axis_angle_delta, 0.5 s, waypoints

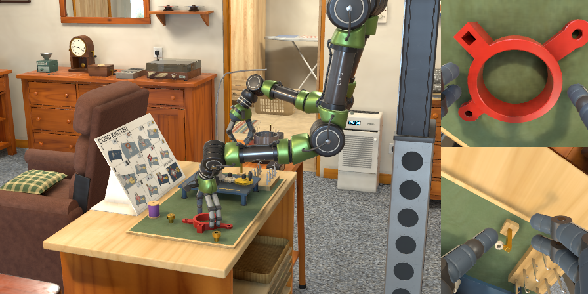R 563 -290 146, 0 0 -100, -82 -57 0, 31, tips 0 -25 145, 12 24 146, -12 24 146. L 502 257 40, -1 2 -100, 71 -71 -2, 106, tips 0 62 146, 12 -61 147, -12 -60 147. Base. Camera -162 1936 795, 33 -90 -28, -94 -34 -1

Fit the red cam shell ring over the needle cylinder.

right position: 0.0 0.0 0.0; thumb: 0.0 0.0 0.0; index: 0.0 0.0 0.0; middle: 0.0 0.0 0.0
left position: 0.1 0.0 -0.9; rotation: 0.37 -0.91 0.19 0.1; gripper: 10.4; thumb: 0.0 -0.2 0.0; index: 0.0 0.2 0.0; middle: 0.0 0.2 0.0
base: 0.0 0.0 0.0
